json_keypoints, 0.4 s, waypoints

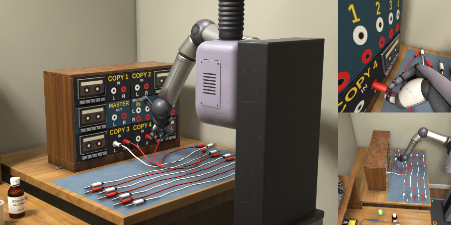R 600 -228 874, 67 14 -72, -2 -98 -21, 1, tips 12 29 104, 14 49 105, 6 37 57, -9 34 52. Base. Camera -801 1024 1334, 71 -68 -19, -69 -72 0
{"arm": {"points": [519.4, -244.9, 961.2, 600.5, -217.8, 876.5, 600.1, -238.6, 872.1], "thumb": [11.9, 29.4, 104.0], "index": [13.6, 49.3, 105.2], "middle": [5.5, 37.3, 57.1], "ring": [-8.7, 34.0, 51.7]}, "base": [0.0, 0.0, 0.000]}

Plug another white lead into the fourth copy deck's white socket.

{"arm": {"points": [481.1, -231.8, 986.2, 558.3, -187.7, 903.7, 562.7, -222.1, 896.9], "thumb": [12.3, 19.6, 104.5], "index": [12.1, 58.2, 105.1], "middle": [5.5, 37.3, 61.3], "ring": [-8.7, 34.0, 55.7]}, "base": [-0.1, 0.0, 0.000]}
